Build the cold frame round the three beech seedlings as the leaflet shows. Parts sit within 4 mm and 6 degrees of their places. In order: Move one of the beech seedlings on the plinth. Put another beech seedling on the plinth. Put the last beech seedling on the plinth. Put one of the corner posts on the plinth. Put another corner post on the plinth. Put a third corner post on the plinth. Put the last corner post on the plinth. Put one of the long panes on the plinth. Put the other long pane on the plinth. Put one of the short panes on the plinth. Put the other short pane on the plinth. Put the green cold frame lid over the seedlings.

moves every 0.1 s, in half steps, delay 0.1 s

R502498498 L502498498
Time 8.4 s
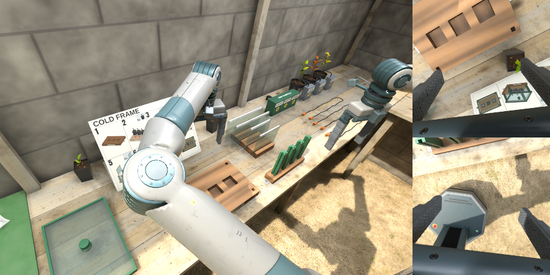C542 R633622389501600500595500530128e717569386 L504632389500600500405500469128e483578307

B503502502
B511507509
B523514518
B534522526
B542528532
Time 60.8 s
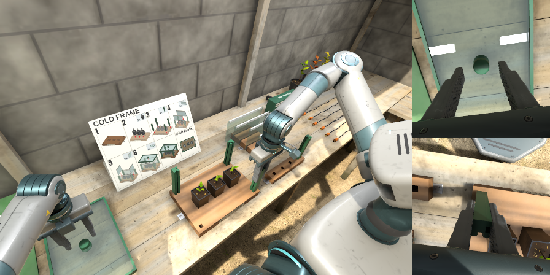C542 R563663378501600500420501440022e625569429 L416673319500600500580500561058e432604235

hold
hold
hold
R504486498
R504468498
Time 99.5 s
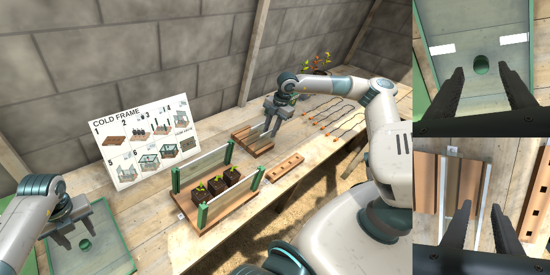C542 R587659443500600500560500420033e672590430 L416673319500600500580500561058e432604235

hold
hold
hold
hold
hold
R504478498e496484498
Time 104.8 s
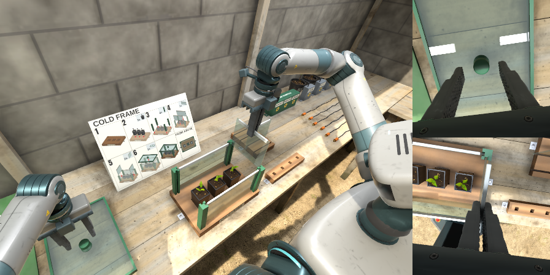C542 R550622395500600500580500560005e627569429 L416673319500600500580500561058e432604235

R504582500e493542516
R504596500e495548518
R502600498
R504598498
R504592498
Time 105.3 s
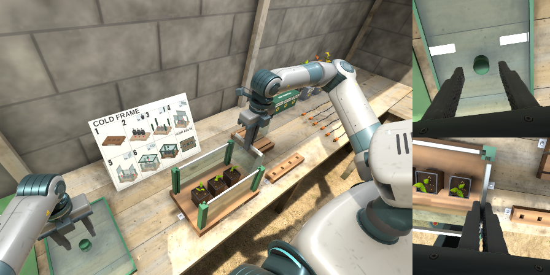C542 R550640395501600500580500560005e626577432 L416673319500600500580500561058e432603235

R504576500
R502556500
R502530500
R502512498
hold
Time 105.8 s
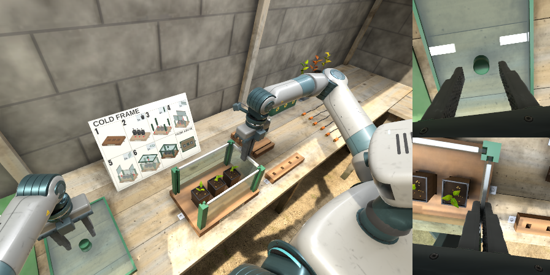C542 R550653395500600500580500560005e625587435 L416673319500600500580500561058e432604235

hold
hold
R504502500500500500523
hold
hold
hold
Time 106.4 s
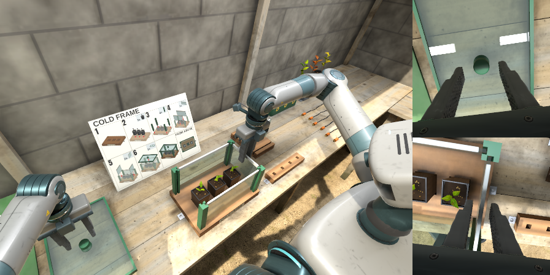C542 R550654395501600500580500560028e625587435 L416673319500600500580500561058e432604235

R502486498
R502466498
R504436504500504500500e506460490
R509408512500510500500e517442485
R517408527500522500500
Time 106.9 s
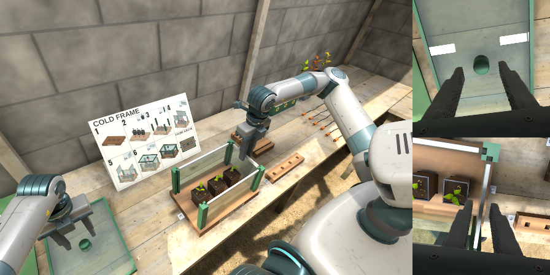C542 R550651395501600500580500560028e626585434 L416673319500600500580500561058e432604235

R524436543500534500500
R531472556500544500500
R535498564500548500500
R535506568500550500500
R535510568500550500500
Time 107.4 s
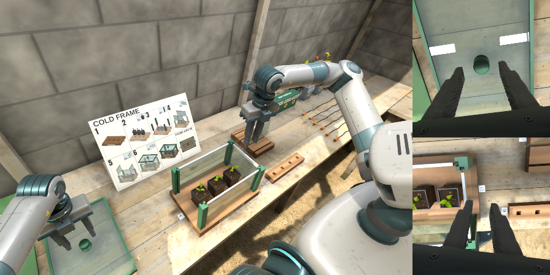C542 R554638404501600500592500539028e634578433 L416673319500600500580500561058e432604235

R535510566500550500500
R535510566502550500500
R535510566502552500503e544504498
R535512566502552500500
R535510566500550500500
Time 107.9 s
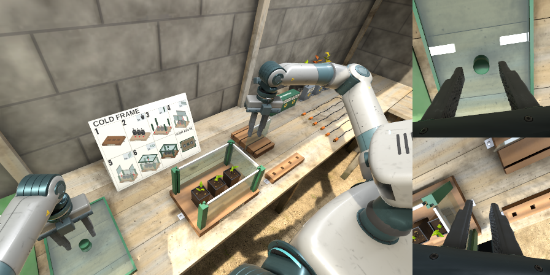C542 R561640418501600499600499504031e645581433 L416673319500600500580500561058e432604235

R535510566500550500500
R535510566500550500500
R535512566502550500500
R535510566502550500500
R535510566502550500500
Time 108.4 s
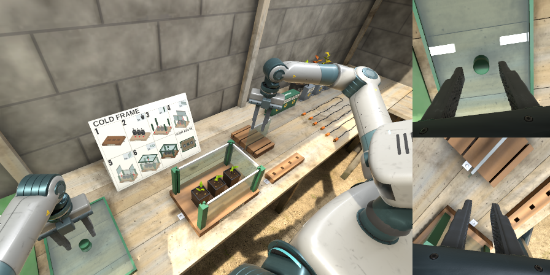C542 R568643432500600499594499467031e653583433 L416673319500600500580500561058e432604235

R535510566502550500500
R535512566502550500500e522506497
R533510564500550500503e520504497
R531510562500548500500
R528508553500542500500
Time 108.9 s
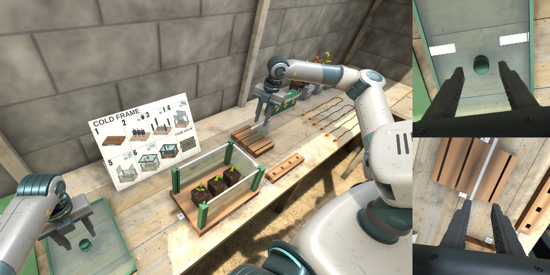C542 R575646446501600500576499436034e659585432 L416673319500600500580500561058e432604235

R522506541502532500500
R517504527502520500500
R509500512
hold
hold
